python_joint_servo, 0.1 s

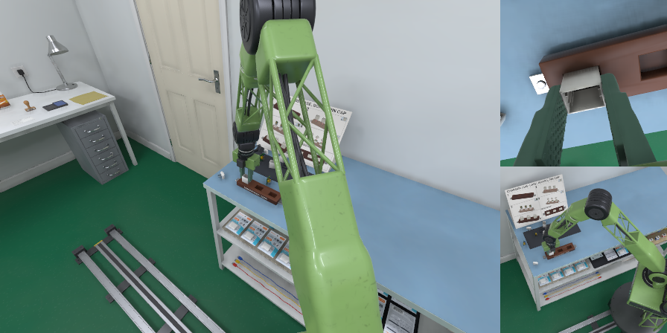R joints -6 40 113 0 27 51, 783 75 837, 0 0 -100, -71 -70 0, 32. Torso joints 593. Head -9 39. Camera 25 181 1525, 77 -12 -63, -16 -99 0
arm.servo_j([-0.103, 0.702, 1.977, 0.004, 0.466, 0.893])
arm.gripper.move(0.032)
torso.move(0.593)
head.move(-0.161, 0.679)

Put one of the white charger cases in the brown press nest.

arm.servo_j([-0.103, 0.709, 1.979, 0.004, 0.457, 0.893])
arm.gripper.move(0.025)
